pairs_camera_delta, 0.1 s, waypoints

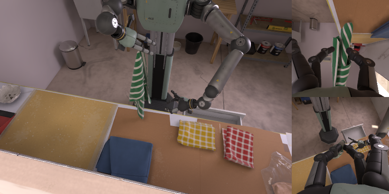R -38 -241 856, 43 9 90, 85 27 -44, 0, tips 0 -5 144, 23 78 145, 0 7 149, -23 87 141. L 141 55 1158, -79 9 60, -35 74 -57, 30, tips 0 25 145, 23 -103 129, 0 -23 147, -23 -102 129. Base. Camera 1979, 1 -61 -79

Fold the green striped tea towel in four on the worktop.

R: position x=+0 y=-11 z=+7 rotation rx=+0.1 ry=-3.7 rz=-4.4 grip=+1 thumb thumb_x=+0 thumb_y=+23 thumb_z=-14 index index_x=+0 index_y=+0 index_z=+0 middle middle_x=+0 middle_y=-39 middle_z=-28 ring ring_x=+0 ring_y=+1 ring_z=-1 | L: position x=-11 y=-3 z=+5 rotation rx=-0.4 ry=+2.9 rz=+2.8 grip=+1 thumb thumb_x=+0 thumb_y=+0 thumb_z=+0 index index_x=+0 index_y=+0 index_z=+0 middle middle_x=+0 middle_y=+0 middle_z=+0 ring ring_x=+0 ring_y=+0 ring_z=-1 | base forward=+1 left=+0 turn_left=+0.0
